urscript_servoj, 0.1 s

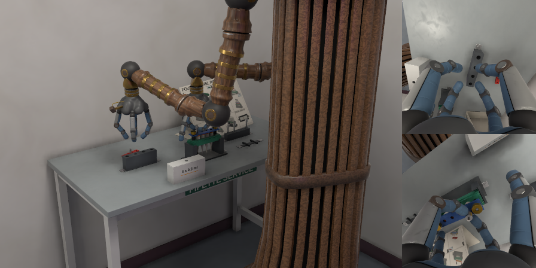R joints -28 39 -58 72 32 -94 42, 405 341 143, 0 0 -100, 77 64 0, 13, tips 0 -16 162, 116 0 177, 0 16 163, -116 0 177. L joints -70 -8 120 109 8 -113 -145, 355 631 166, 0 0 -100, 15 99 0, 50, tips 0 35 179, 35 0 179, 0 -35 179, -35 0 178. Torso joints 590. Base. Camera -1631 800 909, 91 -21 -35, -23 -97 -1
servoj([-0.4932, 0.6740, -1.0133, 1.2572, 0.5555, -1.6432, 0.7378]) # right
rq_move(238) # right
set_thumb([0.000, -0.016, 0.162]) # right
set_index([0.116, 0.000, 0.177]) # right
set_middle([0.000, 0.016, 0.163]) # right
set_ring([-0.116, 0.000, 0.177]) # right
servoj([-1.2218, -0.1466, 2.0914, 1.9017, 0.1415, -1.9654, -2.5389]) # left
rq_move(190) # left
set_thumb([0.000, 0.035, 0.179]) # left
set_index([0.035, 0.000, 0.179]) # left
set_middle([0.000, -0.035, 0.179]) # left
set_ring([-0.035, 0.000, 0.178]) # left
set_torso([0.590])
set_base([0.000, 0.000, 0.0000])

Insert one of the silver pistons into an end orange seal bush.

rq_move(234) # right
set_thumb([0.000, -0.018, 0.161]) # right
set_middle([0.000, 0.018, 0.162]) # right
rq_move(189) # left
set_index([0.034, 0.000, 0.178]) # left
set_middle([0.000, -0.036, 0.179]) # left
set_ring([-0.035, 0.000, 0.179]) # left
set_base([0.000, 0.000, 0.0001])
